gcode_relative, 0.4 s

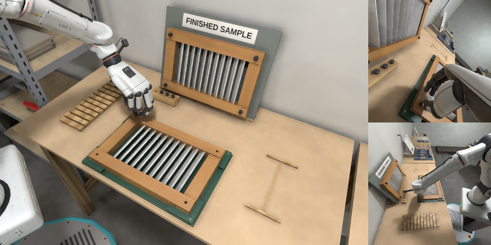R 601 127 84, -10 -3 -99, 42 -91 -1, 20, tips 21 46 176, 34 88 178, 9 88 178, -14 57 94, -30 55 84. Base. Camera 335 -557 736, 40 57 -71, 82 -58 0

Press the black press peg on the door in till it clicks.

G91 G1 X0.4 Y-0.6 Z-7.3 A-0.2 B-0.1 C0.0 S20.9
M100 (thumb) 0.5 -1.1 0.9
